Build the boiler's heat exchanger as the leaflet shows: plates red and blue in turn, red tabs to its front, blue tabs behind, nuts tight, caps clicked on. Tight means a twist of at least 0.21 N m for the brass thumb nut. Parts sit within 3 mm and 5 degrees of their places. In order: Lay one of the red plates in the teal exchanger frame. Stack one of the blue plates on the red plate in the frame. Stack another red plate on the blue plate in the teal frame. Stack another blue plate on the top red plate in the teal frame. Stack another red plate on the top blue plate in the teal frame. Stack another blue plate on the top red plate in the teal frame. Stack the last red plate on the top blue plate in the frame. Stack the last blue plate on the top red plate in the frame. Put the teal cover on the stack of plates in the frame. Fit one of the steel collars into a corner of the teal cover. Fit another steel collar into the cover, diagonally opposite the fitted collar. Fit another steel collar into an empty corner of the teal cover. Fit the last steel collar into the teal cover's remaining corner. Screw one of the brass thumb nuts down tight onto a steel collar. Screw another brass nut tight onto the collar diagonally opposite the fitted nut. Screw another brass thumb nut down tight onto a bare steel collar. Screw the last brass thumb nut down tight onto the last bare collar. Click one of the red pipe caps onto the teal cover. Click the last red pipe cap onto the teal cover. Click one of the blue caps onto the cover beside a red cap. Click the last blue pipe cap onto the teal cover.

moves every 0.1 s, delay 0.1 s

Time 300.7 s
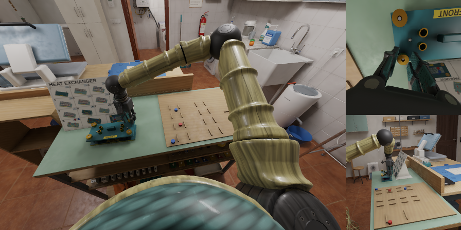C545 R437628370500600500401500512031e551531378 E481546

R499500500500449500500e503513504
R499500499500448500500e504516505
R500500499500448500500
R501500500500449500500e503511503
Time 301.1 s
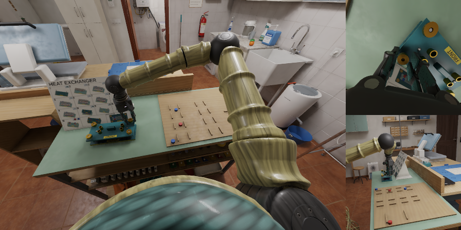C546 R437628370500600500422500438031e553537381 E481546

R500500500500449500500e504514504
R500500500500462499500
R500500500500484499500
R499500499500497500500
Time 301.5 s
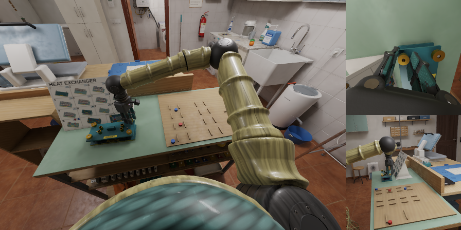C546 R437628370500600500480500402031e554541382 E481546

hold
R500500500500500500488
R500500500500514500500e500500500
R499499500500535500500
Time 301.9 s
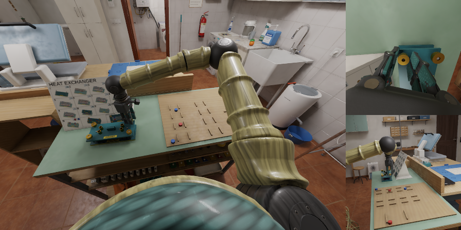C546 R437628370500600500483500401031e554541382 E481546

R499499500500548500500e498489497
R500499499500551500500
R501501500501551500500e499490497
R499500500501552500500
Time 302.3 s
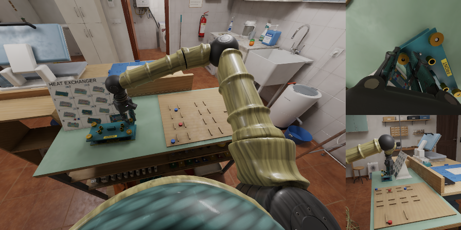C546 R437628370500600500427500431024e553537381 E481546

R499500500500552500500e496487496
R499500500500552500500
R499500500501551500500e496486495
R499500499501551500500
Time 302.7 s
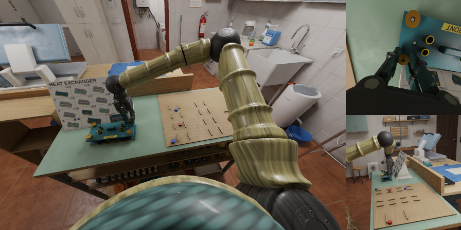C546 R437628370500600500400500503024e551531379 E481546

R499500499501552500500e495485494
R499500499501552500500
R499500499500552500500e493483493
R499500499500552500500e493484493
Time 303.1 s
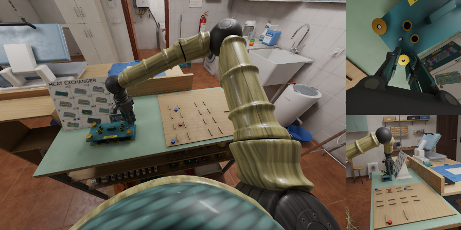C546 R437628370500600500425500566024e549525376 E481546

R499500499501551500500
R499500499501551500500e491481490
R499500499501552500500
R499500499500553500500e489480489
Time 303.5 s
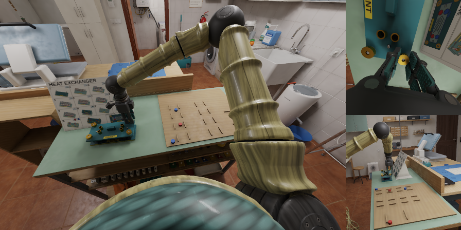C545 R437628370500600500504500600024e546517372 E481546

R499501499500554500500e488480488
R499501499501554500500e486478486
R499501499501554500500
R499501499500554500500e482476482
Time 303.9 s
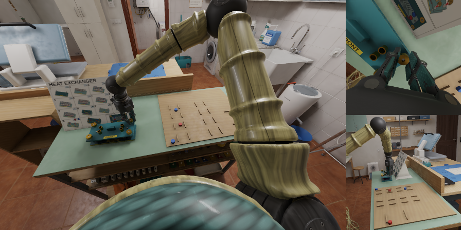C546 R437628370500600500576500565024e541508367 E481546

R499501498500554499500e481478481
R499501498500554499500
R499501498500554499500e477476477
R499501498500554499500e476477476
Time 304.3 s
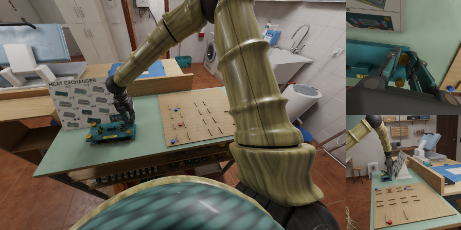C546 R437628370500600500599500489024e533497358 E481546

R499501498500554499500e474477474
R499501498501554499500e472479472
R499501497501554499500
R499501497500553500500e470482470
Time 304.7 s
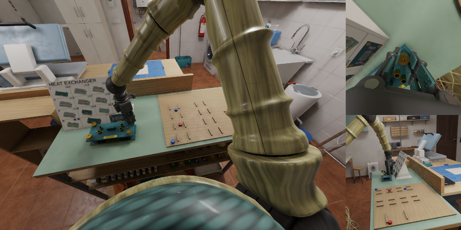C546 R437628370500600500559500419024e522487347 E481546

R499501497500549500510
R499501497500515499507e489496491
R499501498500473499500
R501500501500451500500e527516528
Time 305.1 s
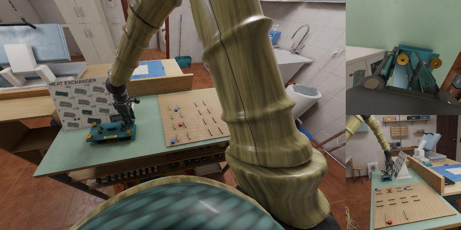C545 R437628370500600500505500400032e514482338 E481546

R501500500500445501500
R499500500500445501500e529521530
R499500500500446500500
R500500500499446500500e525525527
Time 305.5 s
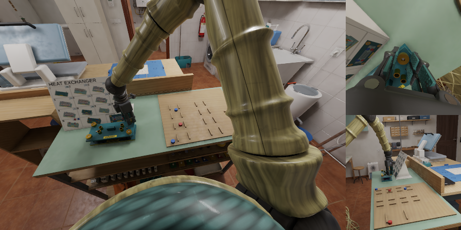C545 R437628370499600501574501433031e525489350 E481546

R500500500499446500500e524527527
R500500500500446500500e521526524
R500500500500446500500
R500500500500446500500e517525519
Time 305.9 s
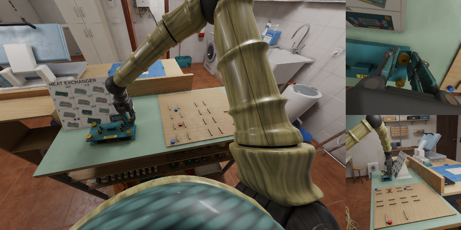C546 R437628370500600500600500510031e535500361 E481546

R500500500500447500500
R500501500500447500500e514524516
R500500500500446500500
R500500500500447500500e512523513
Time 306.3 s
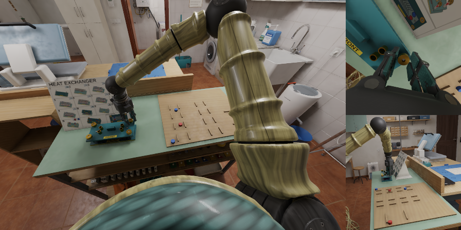C546 R437628370500600500561500579031e542511369 E481546

R500500500500448500500
R500500500499448500500e508520510
R499500500500449500500e508520510
R500501499500449500500
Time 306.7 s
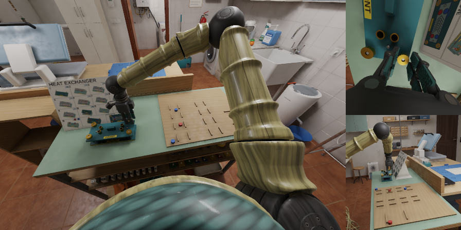C546 R437628370500600500485500599031e547520374 E481546

R500500500500449500500e506517507
R500499500500449500500e506518507
R500500500500448500500e506518507
R500500500500448500500
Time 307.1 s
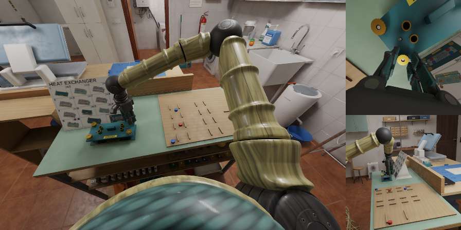C546 R437628370500600500420500559031e550527377 E481546

R500501500500449499500e503514505
R500500499500449499500e502515505
R499500499500449500500
R499500500500448500500e503512504
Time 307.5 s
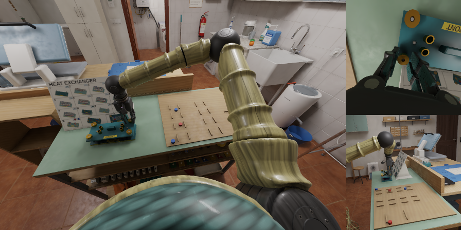C546 R437628370500600500401500485031e552534380 E481546

R500500500499448500500e505516505
R500500500499449500500e503514504
R500500500500449500500e502511503
R500500500500452500500
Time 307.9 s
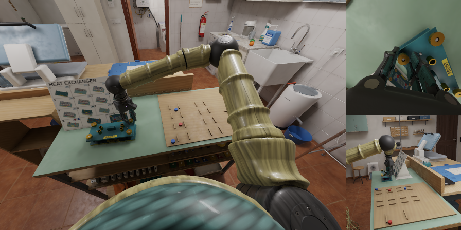C546 R437628370500600500441500419031e553539381 E481546

R500500500500470500500e502507502
hold
hold
hold
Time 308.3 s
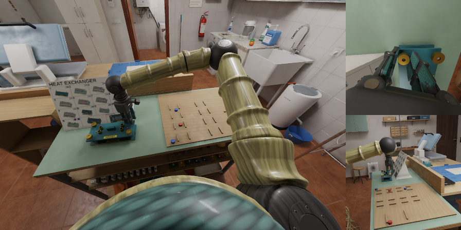C546 R437628370500600500484500401031e554542382 E481546

hold
hold
R500500499500522500488
R500500499500544500500e497490497
R499499499500551500500e497490497
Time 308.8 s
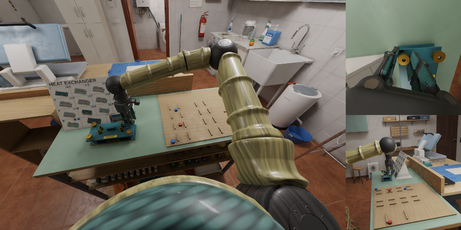C546 R437628370500600500470500405031e554541382 E481546

R499500500500551500500e497490497
R499500500500552500500e497489497
R499500500501552500500e496487496
R499500500501552500500e496487496
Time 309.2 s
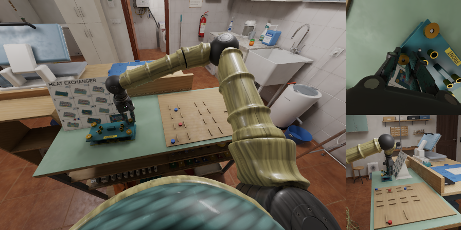C546 R437628370500600500411500454023e553537380 E481546

R499500500501552500500
R499500499501551500500e495486495
R499500499500551500500
R499500499500552500500e495485494
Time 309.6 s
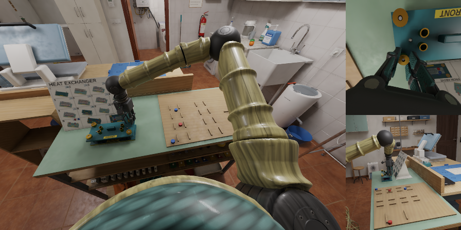C545 R437628370500600500405500530023e551531378 E481546

R499500499501552500500
R499500499501552500500e493483493
R499500499500551500500
R499500499500551500500e493483492
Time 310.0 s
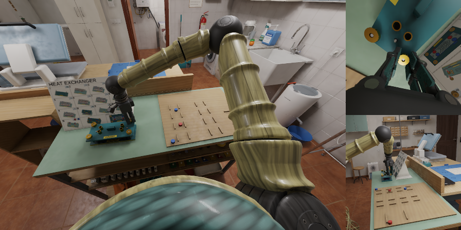C545 R437628370500600500455500589023e548523376 E481546

R499500499500552500500
R499500499501552500500e491481490
R499500499501553500500
R499500499500554500500e488479487
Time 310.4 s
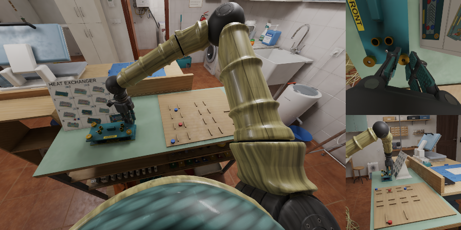C545 R437628370500600500531500595023e545515371 E481546

R499500499500554500500e487479486
R499500499500554500500e485478485
R499500499501554500500e483476483
R499500499501554500500
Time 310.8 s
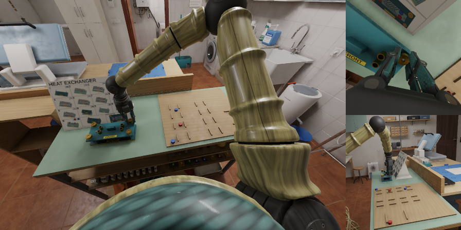C546 R437628370500600500591500541023e539506365 E481546

R499500498500554499500e479476479
R499500498500555499500
R499500498500555500500e476477476
R499501498500551500500
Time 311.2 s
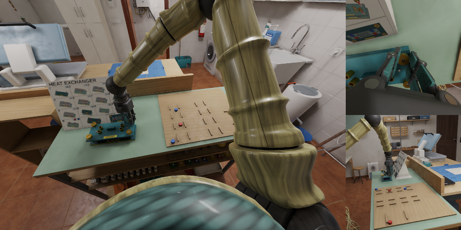C546 R437628370500600500592500461023e530495356 E481546

R499501498500542499500e478483479
R499501498500533499500
R499501498500523499500e488492488
R499501498500515500500
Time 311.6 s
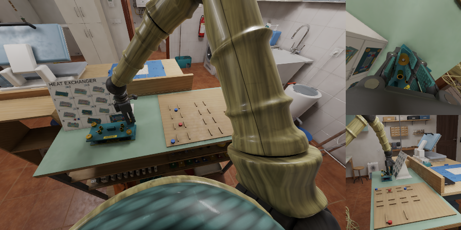C546 R437628370500600500549500413023e522487347 E481546

R499501498500513500500
R499501498500513500500
R499501498500513500500
R499501498500512500500
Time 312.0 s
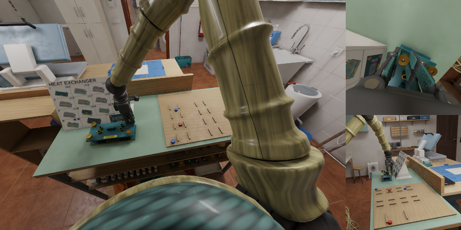C546 R437628371500600500528500404023e518485343 E481546

R499501497500512500500e487494488
R499501497500513500500e481492482
R499501497500513500500e478491479
R499501497500512500500e479493480
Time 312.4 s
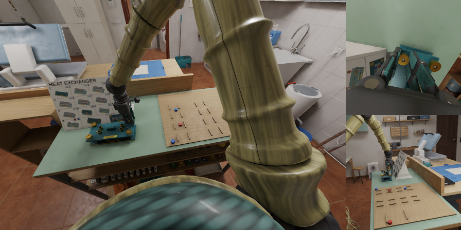C546 R437628370500600500508500400023e513482338 E481546

R499501497500510499500e482495483
R499501497499506499510e488498489
R499501497499496500508
R499501498500487500500
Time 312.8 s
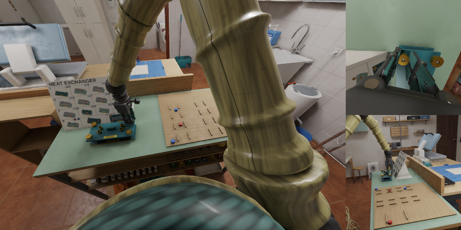C546 R437628371500600500494500400025e506479331 E481546

R500500500500484500500
R500500500500483500500
R500500500500483500500e511504512
R500500499500479500500
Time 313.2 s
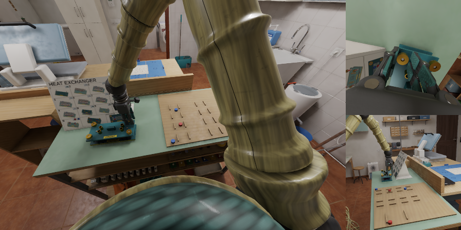C546 R437628370500600500516500401031e509480333 E481546

R500500500499467500500
R500499500499456500500e526514527
R500500501500451501500
R500500501500450501500e527518528
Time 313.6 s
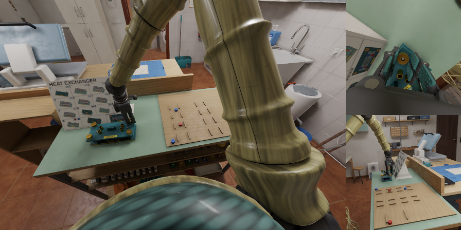C545 R437628370500600500560500420031e517484342 E481546

R500500499500451500500
R500500500500451500500e524521525
R500500500500451500500
R500500501499451500500e522523523
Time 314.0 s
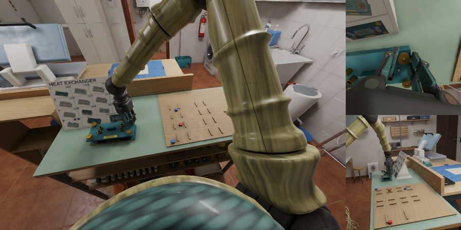C545 R437628370500600501599500484031e528492353 E481546

R500500500499451500500e520524523
R500500500500451500500e518523520
R500500500500451500500
R500500499500451500500e515523516
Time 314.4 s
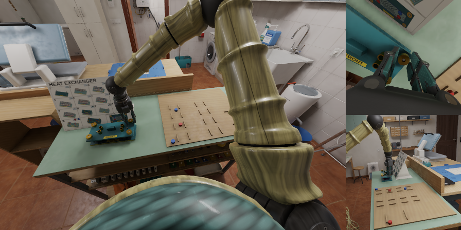C546 R437628370500600500583500556031e537502363 E481546

R499500500500451500500
R500500501500457500500e511519512
R500500500500476500500
R500500499500493500500
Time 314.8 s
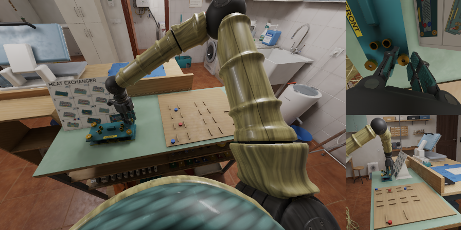C546 R437628370500600500526500597031e542511369 E481546

R499499499500499500500
hold
hold
R500500500500506500488
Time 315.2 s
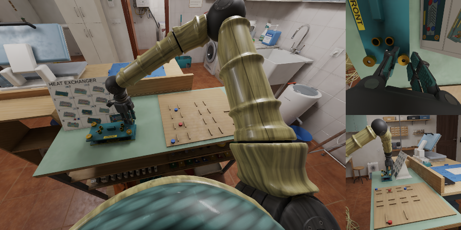C546 R437628370500600500519500598031e543512369 E481546

R500500499500511500500
R499500499500513500500
R499500499500513500500e498496498
R499500499500514500500
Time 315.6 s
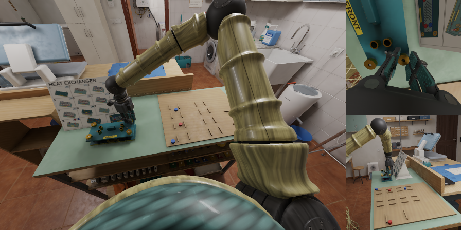C546 R437628370500600500532500595024e542510368 E481546

R499500499500513500500
R499500499500510500500
R499500499500507500500
R499500499500505500500
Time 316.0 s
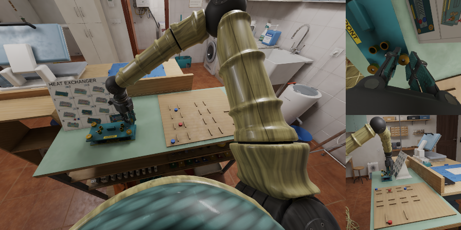C546 R437628370500600500548500588024e541508367 E481546

R499500499500505500500
R499500499500505500500
R499500499500505500500
R499500499500505500500e500500500
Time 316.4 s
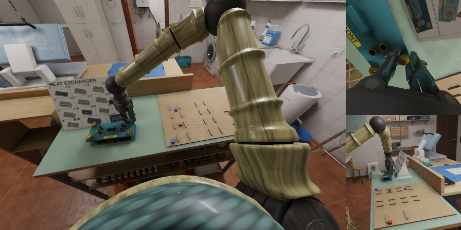C546 R437628370500600500553500585024e540507366 E481546

R499500499500505500500e500501500
R499500499500505500500
R499500499500505500500
R499500499500505500500
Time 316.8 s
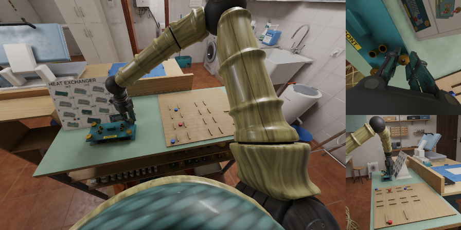C546 R437628370500600500559500581024e540507366 E481546

R499500499500506500500
R499500499500509500500
R499500499500512500500
R499500499500514500500e496495497
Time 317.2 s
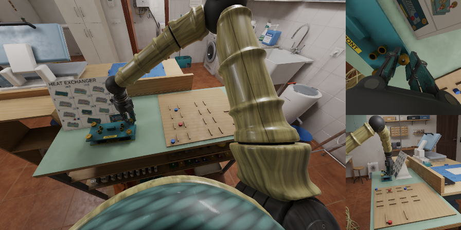C546 R437628370500600500566500575024e539505365 E481546

R499500499500514500500
R499500499500510500500
R499500499500507500500
R499500499500505500500
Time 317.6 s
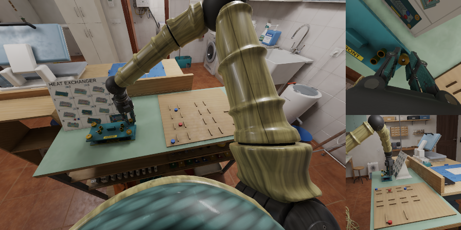C546 R437628370500600500578500562024e538503364 E481546

R499500499500505500500
R499500499500505500500
R499500498500506500500
R499500498500509500500e498498498
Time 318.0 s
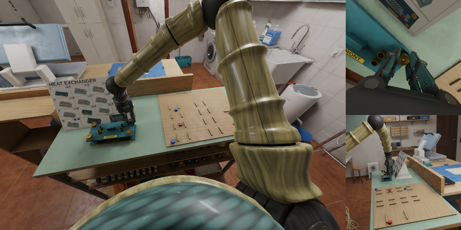C546 R437628370500600500582500557024e537502363 E481546

R499500498500512500500
R499500498500514500500
R499500498500514500500
R499500498500514500500
